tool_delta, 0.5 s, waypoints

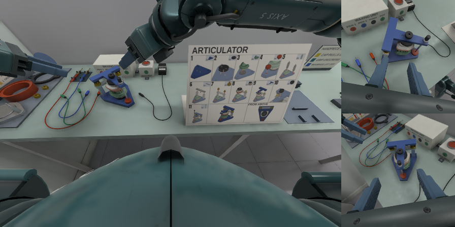R -100 152 315, -68 61 40, 50 0 86, 70. L -349 197 327, 46 71 54, 77 -1 -64, 37. Base. Head 0 52. Camera 404, 0 79 62, 100 0 0

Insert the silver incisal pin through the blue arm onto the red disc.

done
